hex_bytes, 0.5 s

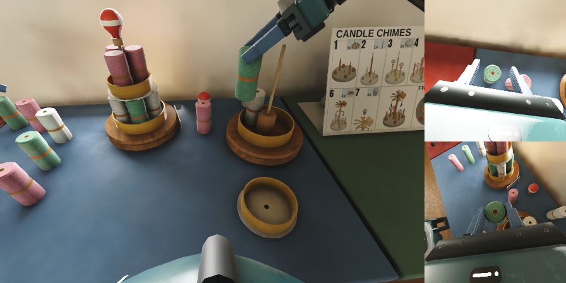R 72 119 377, -69 71 14, 20 -1 98, 44. L -636 256 497, 2 71 71, 100 0 -2, 66. Base. Head 1 43. Camera 394, 0 68 73, 100 0 0

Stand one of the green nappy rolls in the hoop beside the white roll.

706D346778137E77F99EF800800800800800800657800800800800800
